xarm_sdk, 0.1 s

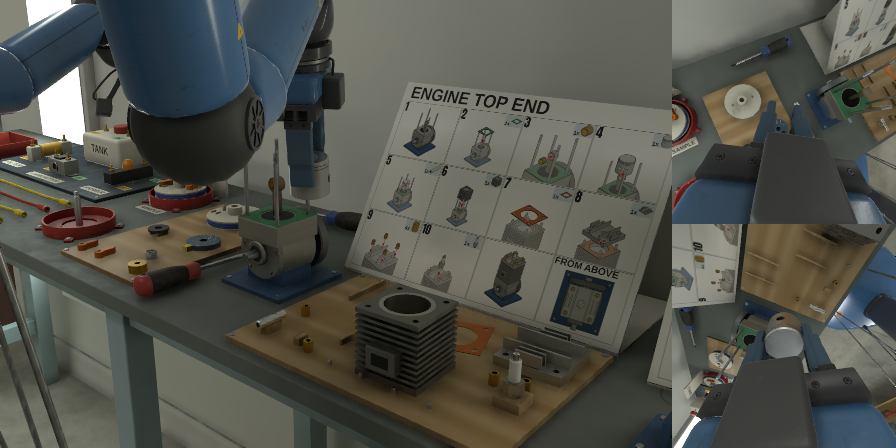R 482 -1 192, 12 6 -99, -86 -48 -14, 49. L 578 295 189, 54 -40 -74, -60 -80 0, 24. Base. Camera -175 -603 415, 72 61 -31, 65 -76 0
right.set_servo_cartesian([482.1, -1.3, 192.4, -172.1, -0.3, -60.8])
right.set_gripper_position(441)
left.set_servo_cartesian([578.5, 295.3, 189.2, -179.8, -42.0, -36.8])
left.set_gripper_position(214)
base.move(0.0, 0.0, 0.0)

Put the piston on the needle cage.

right.set_servo_cartesian([497.7, 27.8, 237.6, -169.0, -2.8, -46.9])
right.set_gripper_position(352)
left.set_servo_cartesian([578.2, 295.2, 189.4, -179.8, -42.0, -36.8])
base.move(-0.1, -0.2, 0.0)
